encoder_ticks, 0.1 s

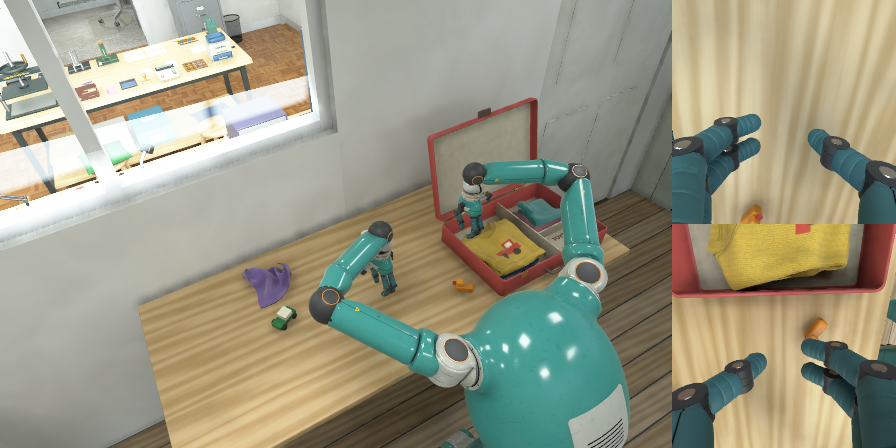R joints 131 72 -82 106 -67 94 64, 470 -173 226, 0 0 -100, -100 1 0, 29, tips 0 -24 145, 12 23 147, -12 22 146. L joints 126 72 -86 111 -72 87 65, 468 175 166, 1 0 -100, 100 0 1, 40, tips 0 29 146, 12 -28 147, -12 -28 147. Torso joints 396. Base. Camera -365 697 1334, 67 -31 -67, -49 -87 -9
3539,2864,1115,3254,1289,3116,2773,29,0,-24,145,12,23,147,-12,22,146,3486,2869,1074,3310,1231,3034,2786,40,0,29,146,12,-28,147,-12,-28,147,396,0,0,2048

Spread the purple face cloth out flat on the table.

3540,2864,1115,3256,1290,3116,2776,29,0,-24,145,12,22,147,-12,22,147,3486,2871,1075,3313,1231,3034,2786,40,0,30,146,12,-27,147,-12,-28,147,396,0,33,2048
